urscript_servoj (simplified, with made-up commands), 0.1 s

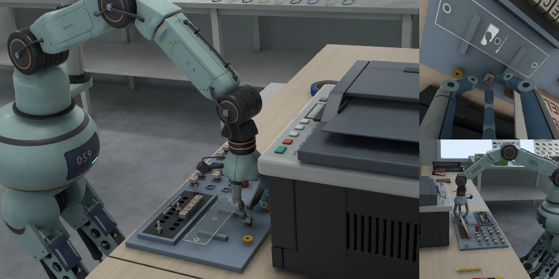R joints 11 54 69 3 49 -102, 594 -116 61, -1 1 -100, 1 100 1, 28, tips 0 -22 147, 19 11 147, -19 11 147. Torso joints 272. Base. Camera 1126 -1231 811, -44 80 -42, 89 44 -9
servoj([0.1871, 0.9401, 1.2095, 0.0440, 0.8611, -1.7781])
rq_move(205)
set_thumb([0.000, -0.022, 0.147])
set_index([0.019, 0.011, 0.147])
set_middle([-0.019, 0.011, 0.147])
set_torso([0.272])
set_base([0.000, 0.000, 0.0000])

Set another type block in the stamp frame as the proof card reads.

servoj([0.1884, 0.9413, 1.2156, 0.0497, 0.8482, -1.7925])
set_middle([-0.018, 0.011, 0.147])
set_base([0.000, 0.000, -0.0001])
